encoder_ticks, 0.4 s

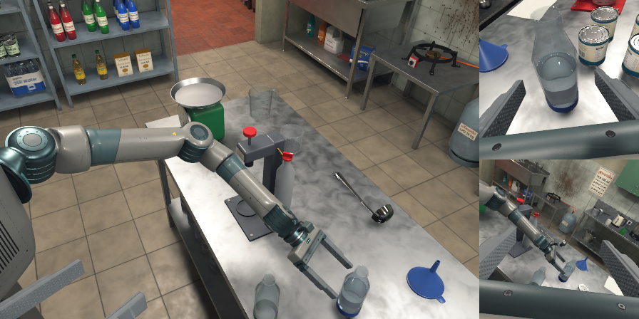R joints 67 37 -22 133 -90 67 2, 485 -41 643, 30 93 -22, 94 -24 26, 128. L joints 65 51 -92 70 36 -7 -131, 846 418 124, 83 -22 -52, -26 -97 0, 106. Torso joints 825. Camera 746 -238 1112, -23 71 -66, 95 31 0
2809,2466,1800,3565,1027,2810,2070,128,2783,2626,998,2839,2457,1966,559,106,825

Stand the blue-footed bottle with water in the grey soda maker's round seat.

2809,2466,1801,3567,1027,2810,2072,128,2832,2484,847,2604,2514,2084,607,83,825
